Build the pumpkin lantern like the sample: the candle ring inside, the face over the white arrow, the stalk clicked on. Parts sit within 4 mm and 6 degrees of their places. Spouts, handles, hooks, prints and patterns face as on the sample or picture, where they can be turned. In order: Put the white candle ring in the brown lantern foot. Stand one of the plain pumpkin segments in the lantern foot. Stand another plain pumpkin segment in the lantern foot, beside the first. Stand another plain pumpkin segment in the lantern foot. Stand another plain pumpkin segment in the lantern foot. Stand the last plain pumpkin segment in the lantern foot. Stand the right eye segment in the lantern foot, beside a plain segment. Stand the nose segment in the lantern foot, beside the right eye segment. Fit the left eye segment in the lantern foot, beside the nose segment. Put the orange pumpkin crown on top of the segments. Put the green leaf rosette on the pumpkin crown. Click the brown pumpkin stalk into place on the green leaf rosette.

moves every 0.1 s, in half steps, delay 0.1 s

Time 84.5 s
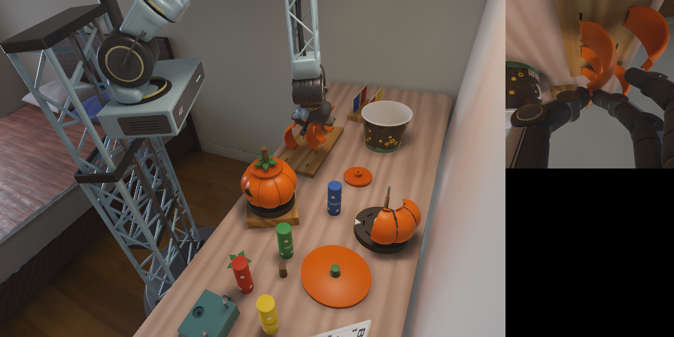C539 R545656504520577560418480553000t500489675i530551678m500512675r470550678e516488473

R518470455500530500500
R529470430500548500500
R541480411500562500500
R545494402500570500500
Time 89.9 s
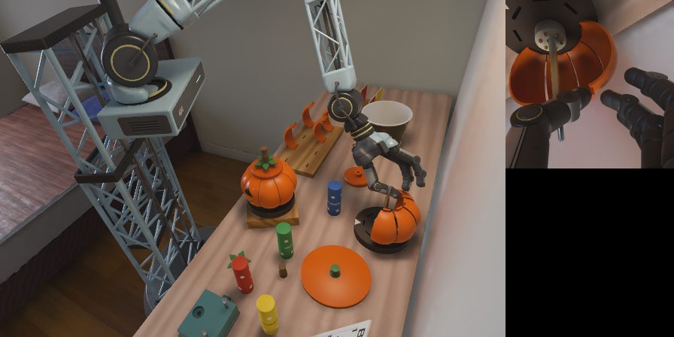C539 R585662414543575450588477541011t500489675i530551678m500524675r470550678e524508495

R498462502
R497452507500496502500
R492462528502484510500
R486480555504472520500m500500501
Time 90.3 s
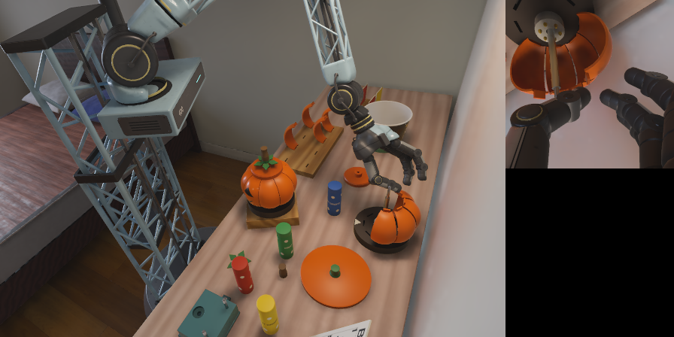C539 R584655415544575451588477542011t500489675i530551678m500523677r470550678e521502495

R480492583506458527500
R474496604507444531500
R470496613509436529500m500499500
R469498616510432526500
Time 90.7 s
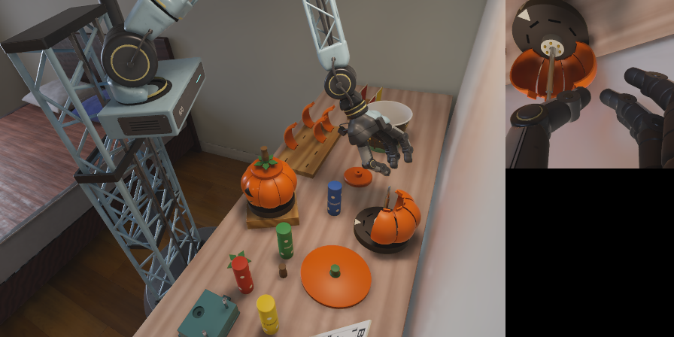C539 R580653431541584466575490566011t500489675i530551678m500523678r470550678e515490490

R470498613511432522500
R472498611512432518500
R473496607515434513500
R474498604516436509500
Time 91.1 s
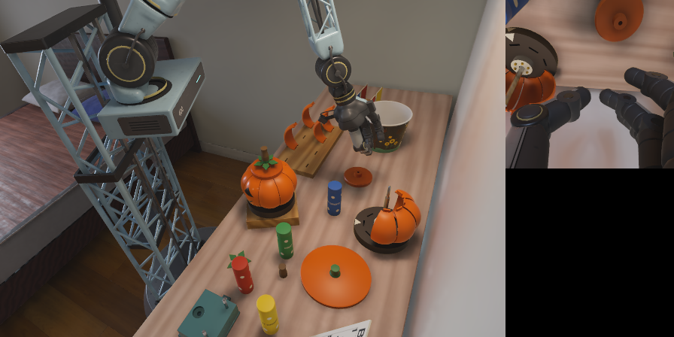C539 R574653456537592490536495593010t500489675i530551678m500523678r470550678e509480475

R475498600515438505500
R476498602516438500500
R474500604518436496500
R471500609519434492500
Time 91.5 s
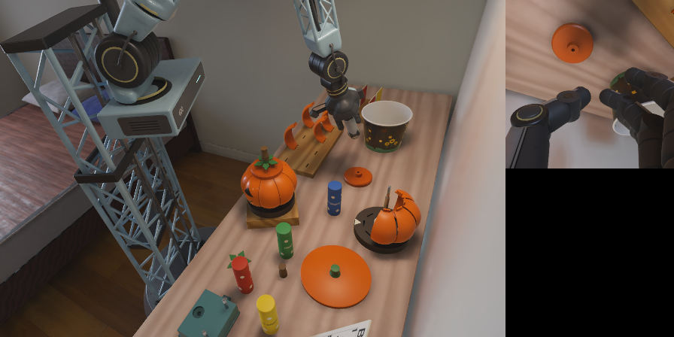C539 R568653478532594515492487599010t500489675i530551678m500523678r470550678e508479454

R470500613520432487500
R471500617523430483500e521578366
R472508613524434480500e529598373
R475520600524442478500e535608400
